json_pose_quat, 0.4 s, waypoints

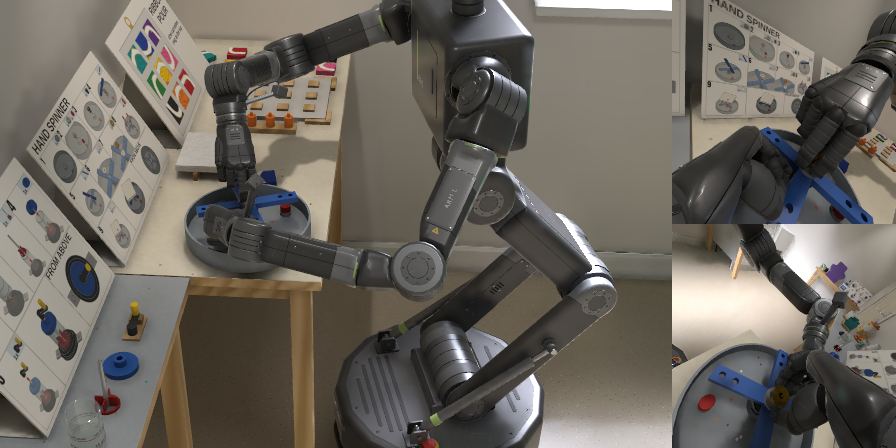R 457 52 113, 0 -1 -100, -1 100 -1, 24, tips 15 26 125, 25 65 125, 6 65 126, -10 40 61, -22 40 55. L 476 80 74, -43 -75 -50, -87 49 0, 0, tips 21 -45 81, 17 -50 125, 6 -44 74, -10 -41 66, -22 -39 60. Base. Camera 571 1677 1162, -15 -81 -57, -98 18 0
{"right": {"position": [0.457, 0.052, 0.113], "rotation": [0.003, 0.003, -1.000, 0.006], "gripper": 0.024, "thumb": [0.015, 0.026, 0.125], "index": [0.025, 0.065, 0.125], "middle": [0.006, 0.065, 0.126], "ring": [-0.010, 0.040, 0.061], "little": [-0.022, 0.040, 0.055]}, "left": {"position": [0.476, 0.080, 0.074], "rotation": [0.431, 0.437, -0.748, 0.251], "gripper": 0.000, "thumb": [0.021, -0.045, 0.081], "index": [0.017, -0.050, 0.125], "middle": [0.006, -0.044, 0.074], "ring": [-0.010, -0.041, 0.066], "little": [-0.022, -0.039, 0.060]}, "base": [0.000, 0.000, 0.000]}

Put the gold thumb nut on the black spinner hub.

{"right": {"position": [0.455, 0.052, 0.111], "rotation": [0.000, -0.426, -0.905, 0.004], "gripper": 0.008, "thumb": [0.016, 0.033, 0.123], "index": [0.024, 0.061, 0.124], "middle": [0.006, 0.060, 0.123], "little": [-0.021, 0.040, 0.055]}, "left": {"position": [0.468, 0.081, 0.072], "rotation": [0.405, 0.507, -0.703, 0.292], "thumb": [0.021, -0.044, 0.080], "index": [0.017, -0.046, 0.124], "ring": [-0.010, -0.040, 0.067]}}
